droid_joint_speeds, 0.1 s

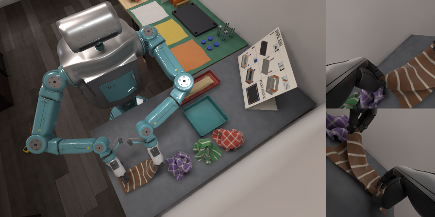R joints 54 49 -71 115 6 -65 75, 546 -202 782, 26 0 -97, 97 1 26, 34, tips 15 22 124, 21 71 126, 4 72 125. L joints 89 8 -94 86 37 -77 86, 589 -22 846, 9 0 -100, -100 -1 -9, 0, tips 14 -47 122, 21 -53 125, 4 -48 122. Torso joints 235. Base. Camera 757 -40 1781, -40 19 -90, 51 86 -5

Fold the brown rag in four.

[-0.03, 0.01, 0.00, 0.03, -0.03, -0.01, 0.02, 0.84, -0.005, -0.027, 0.005, 0.000, 0.000, 0.000, 0.000, 0.000, 0.000, 0.00, 0.00, 0.00, 0.00, 0.00, 0.00, 0.00, 1.00, 0.000, 0.000, 0.000, 0.000, 0.000, 0.000, 0.000, 0.000, 0.000, 0.000, 0.000, 0.000, 0.00]
